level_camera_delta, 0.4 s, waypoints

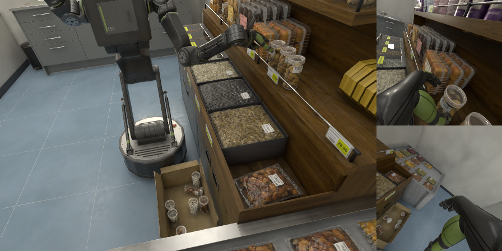R -304 101 892, 0 100 0, 17 0 -99, 96, tips 15 -12 123, 21 106 124, 4 106 125, -13 107 122, -28 104 102. L 322 406 973, 82 58 4, 3 3 -100, 70, tips 15 -5 124, 24 -88 125, 6 -92 125, -10 -40 66, -21 -39 59. Camera 1419, -5 66 75, 100 8 0

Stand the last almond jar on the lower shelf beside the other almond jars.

R500500500500500500500 L423481474501522501498t500501500i500500500m500503500r500500500l500500500
